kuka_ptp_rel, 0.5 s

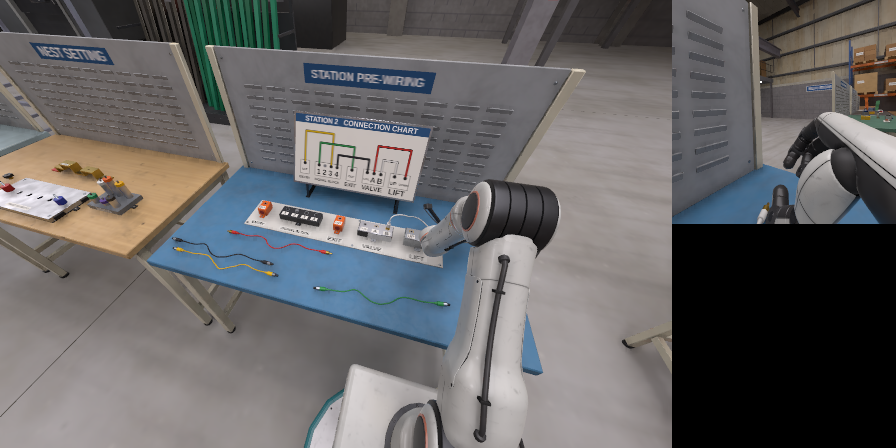R joints -1 43 107 69 -67 34, 807 -140 112, 77 -17 -62, 21 -85 48, 15, tips 24 41 155, 24 92 157, 9 62 105, -14 57 94, -31 55 85. Torso joints 572. Base. Camera 20 178 780, 67 19 -72, 27 -96 0

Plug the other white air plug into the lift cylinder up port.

PTP_REL {A1 14.61, A2 -1.78, A3 2.47, A4 -47.19, A5 6.59, A6 21.21}
GRIP(15.1)
